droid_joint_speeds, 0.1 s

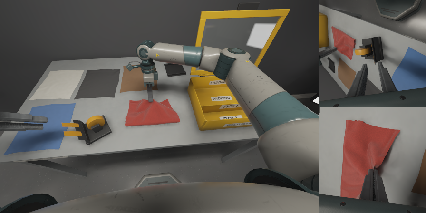R joints 79 13 -87 84 -87 94 -19, 570 3 915, -25 0 -97, 97 0 -25, 2. L joints 111 106 -109 127 -68 65 -136, 394 429 1032, 29 -55 -79, -37 70 -62, 29. Torso joints 744. Base. Head -6 54. Camera 127 -4 1459, 58 -6 -81, -10 -100 0

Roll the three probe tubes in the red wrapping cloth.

[0.01, -0.05, 0.02, -0.18, 0.06, 0.05, -0.12, 0.97, 0.00, 0.00, 0.00, 0.00, 0.00, 0.00, 0.00, 0.77, 0.000, 0.000, 0.000, 0.00, 0.00, 0.00]
